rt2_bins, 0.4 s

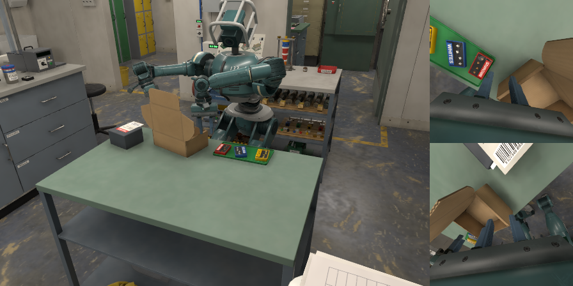R 488 -141 144, -2 40 -92, -50 -80 -34, 34. L 489 170 113, 3 8 -100, 56 -83 -5, 34. Base. Camera 1467 1010 706, -69 -56 -45, -62 78 -3

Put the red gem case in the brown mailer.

0 129 120 142 157 191 63 184 115 148 120 138 117 221 134 128 128 128
